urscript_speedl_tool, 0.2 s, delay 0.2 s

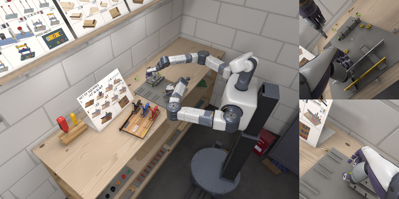R -4 1150 1419, -12 97 -23, -89 0 45, 20, tips 15 22 124, 15 71 125, 6 44 74, -10 40 66, -21 39 59. L 179 1212 1305, 1 100 0, 70 -1 -72, 18, tips 15 -31 124, 21 -63 125, 4 -63 125, -13 -64 121, -28 -66 109. Base. Camera 1253, 0 70 72, 100 1 0

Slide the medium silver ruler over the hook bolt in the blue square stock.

speedl(in_tool([0.000, 0.000, 0.000, 0.00, 0.00, 0.00]), a=5) # right
rq_move(201) # right
set_thumb([0.000, 0.000, 0.000]) # right
set_index([0.000, 0.000, 0.000]) # right
set_middle([0.000, 0.000, 0.000]) # right
set_ring([0.000, 0.000, 0.000]) # right
set_little([0.000, 0.000, 0.000]) # right
speedl(in_tool([0.000, 0.000, 0.000, 0.00, 0.00, 0.00]), a=5) # left
rq_move(227) # left
set_thumb([0.000, -0.028, 0.000]) # left
set_index([0.000, 0.025, 0.000]) # left
set_middle([0.000, 0.027, 0.000]) # left
set_ring([0.002, 0.027, 0.001]) # left
set_little([0.000, 0.031, 0.000]) # left
set_base([0.000, 0.000, 0.00])
